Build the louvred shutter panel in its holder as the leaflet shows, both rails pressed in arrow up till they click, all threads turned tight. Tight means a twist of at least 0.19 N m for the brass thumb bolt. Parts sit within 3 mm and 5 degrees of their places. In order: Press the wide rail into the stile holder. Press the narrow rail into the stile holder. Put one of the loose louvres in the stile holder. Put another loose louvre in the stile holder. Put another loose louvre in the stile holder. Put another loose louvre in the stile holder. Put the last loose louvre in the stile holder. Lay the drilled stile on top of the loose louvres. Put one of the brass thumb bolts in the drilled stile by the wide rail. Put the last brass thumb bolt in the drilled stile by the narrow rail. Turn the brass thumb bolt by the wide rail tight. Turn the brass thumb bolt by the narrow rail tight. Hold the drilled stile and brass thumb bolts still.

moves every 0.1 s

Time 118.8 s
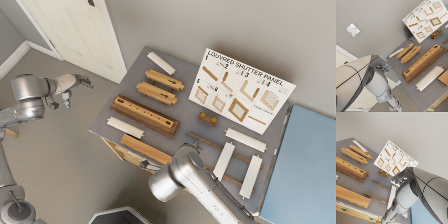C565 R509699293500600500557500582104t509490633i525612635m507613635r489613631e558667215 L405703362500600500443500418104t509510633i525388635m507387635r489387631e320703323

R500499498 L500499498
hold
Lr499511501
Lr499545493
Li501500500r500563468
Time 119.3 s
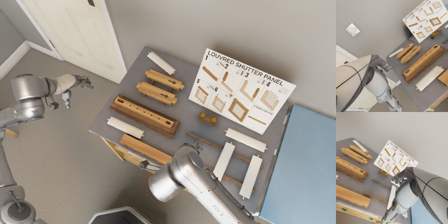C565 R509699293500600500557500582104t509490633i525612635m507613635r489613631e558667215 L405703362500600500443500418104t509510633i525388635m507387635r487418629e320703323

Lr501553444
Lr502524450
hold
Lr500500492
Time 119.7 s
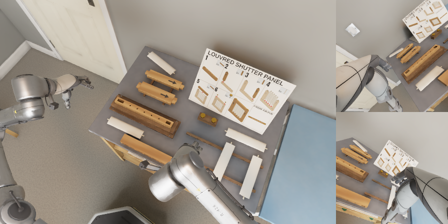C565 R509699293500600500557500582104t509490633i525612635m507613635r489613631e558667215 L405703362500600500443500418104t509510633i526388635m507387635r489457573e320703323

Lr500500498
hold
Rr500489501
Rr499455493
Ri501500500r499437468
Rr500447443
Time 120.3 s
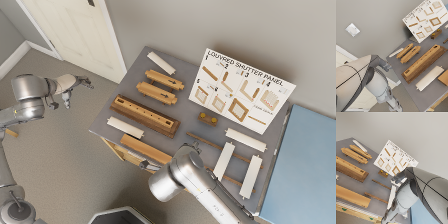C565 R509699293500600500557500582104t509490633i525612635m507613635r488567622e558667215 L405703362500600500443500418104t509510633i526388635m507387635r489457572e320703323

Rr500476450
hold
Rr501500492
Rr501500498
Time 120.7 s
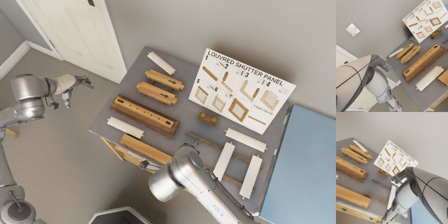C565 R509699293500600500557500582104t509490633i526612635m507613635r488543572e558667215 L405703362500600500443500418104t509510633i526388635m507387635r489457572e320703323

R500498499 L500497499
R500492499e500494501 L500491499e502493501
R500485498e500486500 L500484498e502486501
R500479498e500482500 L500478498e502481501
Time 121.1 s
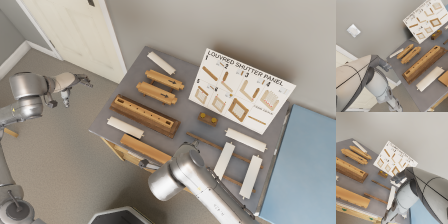C565 R509696293500600500557500582104t509490633i526612635m507613635r489543572e558664215 L405699362500600500443500418104t509510633i526388635m507387635r489457572e320699323

R501475498e500481501 L500475498e503479502
R501475498e500479501 L500475498e503478502
R500477499e500479501 L501477498e502478501
R500477499e500479501 L500477499e502478501
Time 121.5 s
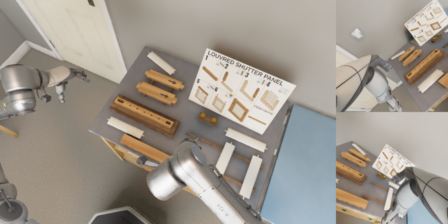C565 R509686293500600500557500582104t509490633i526612635m507613635r489543572e558654215 L405689362500600500443500418104t509510633i526388635m507387635r489457572e320690323

R500478498e500479500 L500477499e502479501
R500478498e500480500 L500477498e502479501
R500480498e500482501 L500479498e502481501
R500480498e500482501 L500480498e502481501
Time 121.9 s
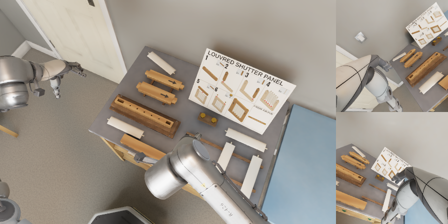C565 R509677293500600500557500582104t509490633i526612635m507613635r489543572e558645215 L405681362500600500443500418104t509510633i526388635m507387635r489457572e320680323

R500481499e500482501 L500481498e501482501
R501481499e500483501 L500480498e502482501
R501482498e501483500 L500482499e502483501
R500488498e501486500 L501487499e501487500
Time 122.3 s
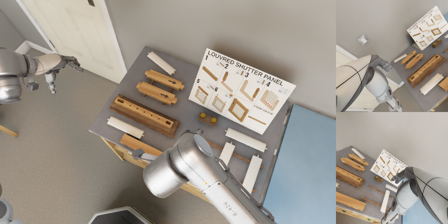C565 R509668293500600500557500582104t509490633i526612635m507613635r489543572e558636215 L405672362500600500443500418104t509510633i526388635m507387635r489457572e320672323

R500495498 L501494498
L500498498
hold
hold
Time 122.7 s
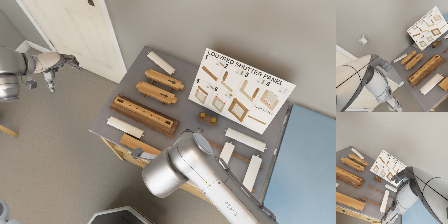C565 R509667293500600500557500582104t509490633i526612635m507613635r489543572e558635215 L405671362500600500443500418104t509510633i526388635m507387635r489457572e320670323

hold
hold
B503505499
B509513498
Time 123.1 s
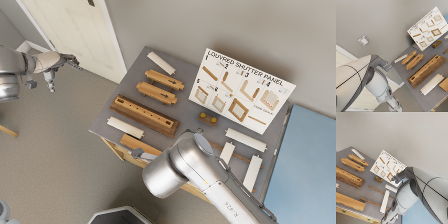C565 R509667294500600500557500582104t509490633i526612635m507613635r489543572e557635215 L405670362500600500443500418104t509510633i526388635m507387635r489457572e319670324

B516523497
B521532496
B526539494
B530545493
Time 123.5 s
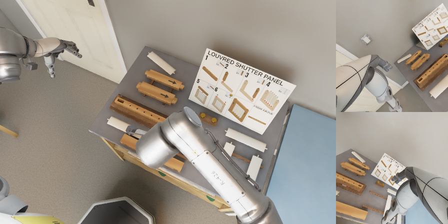C565 R504667310500600500558500581104t509490633i526612635m507613635r489543572e552635228 L401671380500600500442500419104t509510633i526388635m507387635r489457572e316670340

B534550493
B536552493
B537554492
B536554492
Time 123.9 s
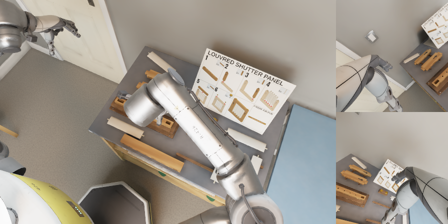C565 R497667334500600500560500580104t509490633i526612635m507613635r489543572e543635250 L396671407500600500440500420104t509510633i526388635m507387635r489457572e309670367

B535552493
B532547493
B528541494
B523534495
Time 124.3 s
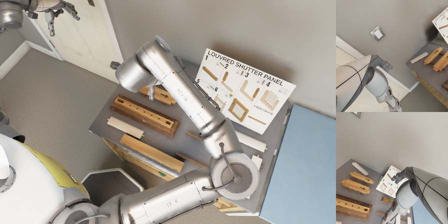C565 R491667355500600499562500579104t509490633i526612635m507613635r489543572e536635271 L391671429500600499438500421104t509510633i526388635m507387635r489457572e304670393

B518527496
B512518497
B505508499
hold
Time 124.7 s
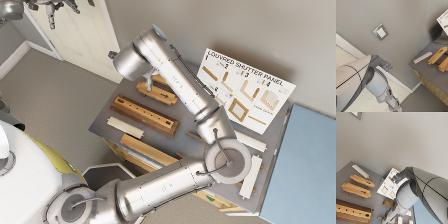C565 R489667362500600499562500578104t509490633i526612635m507613635r489543572e533635279 L390671437500600499438499422104t509510633i526388635m507387635r489457572e302670403

hold
hold
hold
hold
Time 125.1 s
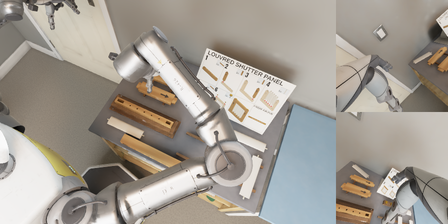C565 R490667360500600500562500578104t509490633i526612635m507613635r489543572e532635279 L390670436500600500438500422104t509510633i526388635m507387635r489457572e302670403

hold
hold
hold
hold
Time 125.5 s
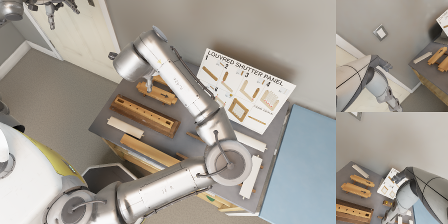C565 R489667361500600500562500578104t509490633i526612635m507613635r489543572e532635279 L390670436500600500438500422104t509510633i526388635m507387635r489457572e302670403

R499507502t500503501i500499501m500499500
R498516507t501506501i500495501m500495500
R498527512500499500500t501506501i500495501
R497536516500498500500i500498500m500495500
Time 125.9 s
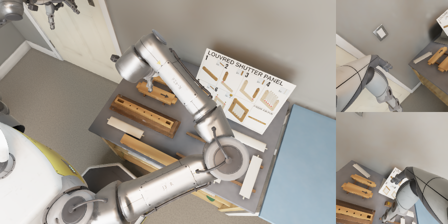C565 R489676365500600499562501579094t510496634i525604637m506608635r489543572e532638282 L390670436500600500438500422104t509510633i526388635m507387635r489457572e302670403

R496546518500497499500t500503499i500503498m500495500
R496552520501496499500m500495500
R496556521501496500500t500501500i500507498m501500500
R496557521501496500500t500509501i500502499m500495500r500500499
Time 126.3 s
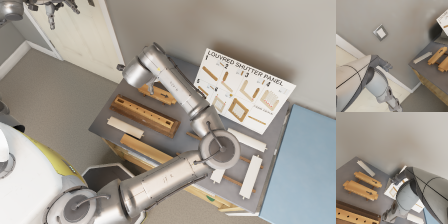C565 R487700375501600498557501582090t510498634i525604637m507604635r489543572e531651289 L390670436500600500438500422104t509510633i526388635m507387635r489457572e302670403

R496557521501495500500t500501500i500508498m500499500
R496557522501495500500i501503498
R497556522501496500500i501504498
R497556522501496500500r500500501e490540512
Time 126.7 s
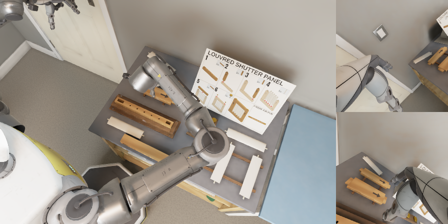C565 R485725385501600498551501586087t510500634i525604637m507603635r489543571e528665296 L390670436500600500438500422104t509510633i526388635m507387635r489457572e302670403

R498556522502496501500i500503498e488540511
R498556522502496501500i500504498
R498553520502496500500t500502500i500507498m500499500
R499548517502497500500t500513501i500503499m500494500r500501498
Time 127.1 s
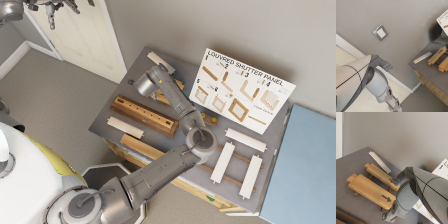C565 R484749395500600498546501589087t510501634i525605637m507602635r489543572e522680301 L390670436500600500438500422104t509510633i526388635m507387635r489457572e302670403

R499538513502498500500t500499500i500507498m500501500r500500499
R500528508i500503498m500502500
R501515504t499493499r500500501
R500506501
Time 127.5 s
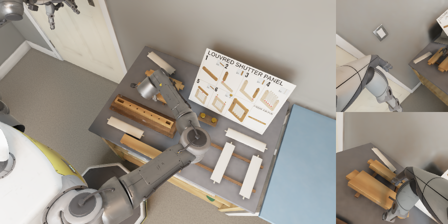C565 R484759399500600499545501589087t510500634i525604637m507603635r489543571e518687303 L390670436500600500438500422104t509510633i526388635m507387635r489457572e302670403

hold
Ri501504498
Rt500502500i501507498m500499500
R501499499t500511501i500504499m500495500r500500498
Rt501519501i500499500m500491500r500500497
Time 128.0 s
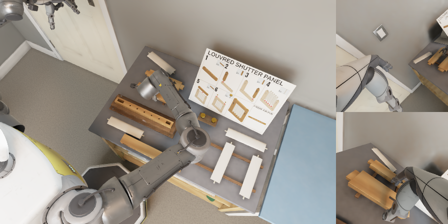C565 R484760399500600500545500589085t511502634i525605637m507601635r489544571e518688303 L390670436500600500438500422104t509510633i526388635m507387635r489457572e302670403

Rt500497500i500504499m500502500r500500501
Ri501504498m500505500r500500502
hold
R500498498i500500499
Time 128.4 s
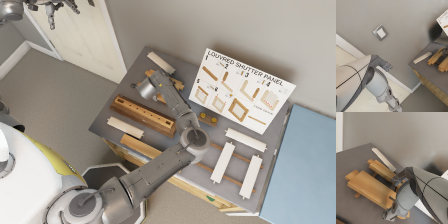C565 R484760399500600500545500589088t510501634i526607636m507602635r489544571e518688303 L390670436500600500438500422104t509510633i526388635m507387635r489457572e302670403

Ri500497500
R500498498t500501500i500499500m500499500
Rt500499500i500496500m500501500
Rm500501500
Rt500499500i500498500m500501500
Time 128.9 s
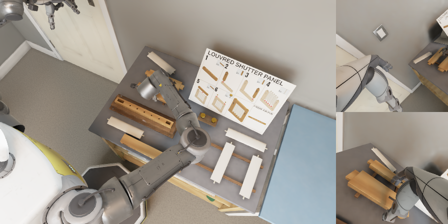C565 R484759399500600500545500589088t510499634i525602636m507603635r489544572e518687303 L390670436500600500438500422104t509510633i526388635m507387635r489457572e302670403

R500503499t501504500m500496500
R500510500t501505500i500496500m500495500
R501514501t501505500i500496500m500495500
R501512500t501505500m500495500
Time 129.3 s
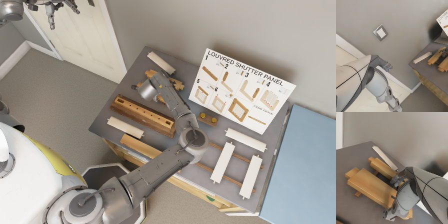C565 R484764399500600500545500589078t511504634i525599636m507598635r489544572e517689304 L390670436500600500438500422104t509510633i526388635m507387635r489457572e302670403

R500509498t501505500i500496500m500495500
R500507498t501505500m500495500
R500504499t501505500i500496500m500495500
R500501499t501505500i500496500m500495500
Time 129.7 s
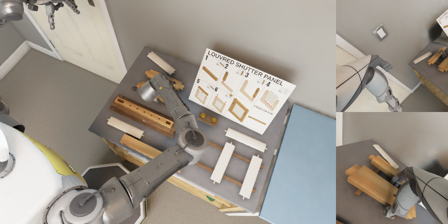C565 R484767399500600500545500589067t512510634i525595636m507592635r489544572e516691304 L390670436500600500438500422104t509510633i526388635m507387635r489457572e302670403

Rt501505500i500496500m500495500
Rt501505500i500496500m500495500
R500500498i500496500m500495500
Rt501504500i500496500m500495500
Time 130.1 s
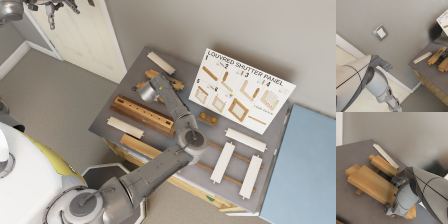C565 R484767399500600500545500589057t513515634i525589636m507587635r489544572e516691304 L390670436500600500438500422104t509510633i526388635m507387635r489457572e302670403

Rt500499500i500496500m501500500
R500499499i500495500
Ri500495500
Rt500506500i500497499m499496499
Rt501521498i499491499m499490498r500500497
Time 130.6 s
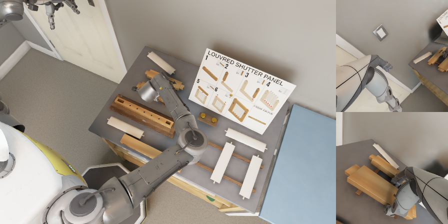C565 R484767399500600500545500589055t513515634i525585635m507586635r489544571e516691304 L390670436500600500438500422104t509510633i526388635m507387635r489457572e302670403

R500498498t503535493i499485498m499484496e499504499
R500495499t503538490i499482497m499482495r500500497
R500490498501500503500t503538489i498480496m499480494r500500497
R500486496501501508500t503537490r500500497
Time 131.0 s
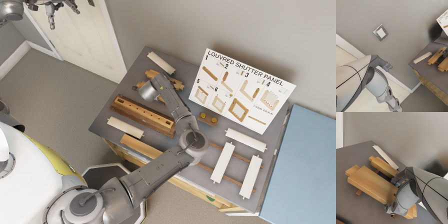C565 R484765399498600500545500589052t513517634i526585636m507585635r489544568e517692303 L390670436500600500438500422104t509510633i526388635m507387635r489457572e302670403

R499483494500503514500t503537490i498479496r500500497
R499479493500505521500t503537489m500480495r500501497
R497477494500507527500t503538489i499480496r500501497
R496477494500508531500t503538489r500501497
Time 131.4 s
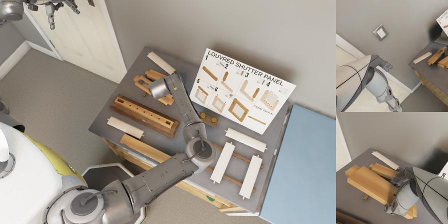C565 R482757397470595501549514586052t513517634i526585635m507585635r489545564e522692296 L390670436500600500438500422104t509510633i526388635m507387635r489457572e302670403

R495477495500509533500t503537489r500501497
R494478495499510533500t503537489
R493481495498511533500t503537489r500501498
R492483495497512533500t503537489r500501499
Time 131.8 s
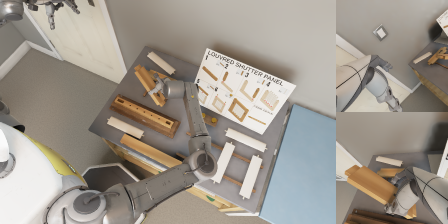C565 R477747396430571508548540578052t513517634i526585635m507585635r489546561e523699287 L390670436500600500438500422104t509510633i526388635m507387635r489457572e302670403

R491484495496512532500t502537489
R490486495495512532500t502537489
R488487494494513532500t502537489
R487488494493513531500t502537490
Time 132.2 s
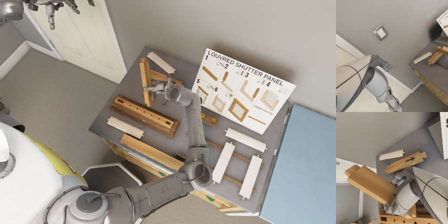C565 R472740394407532520536567565052t513517634i526585635m507585635r489547560e520710281 L390670436500600500438500422104t509510633i526388635m507387635r489457572e302670403

R486489494492512531500t502537490
R486490494491512531500t502537490
R486490494491513530500t502538489e482529487
R484491493490513530500t502538489
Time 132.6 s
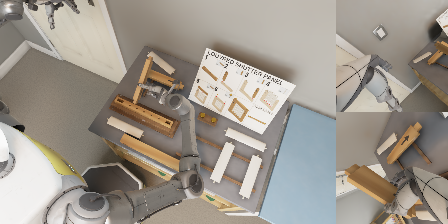C565 R465733393409487539508588548052t513517634i526585635m507585635r489547560e514722274 L390670436500600500438500422104t509510633i526388635m507387635r489457572e302670403

R483491492490512530500t502538489
R483491493489512529500t502537489
R483492493489512529500t502537489
R482493492489512529500t502537489
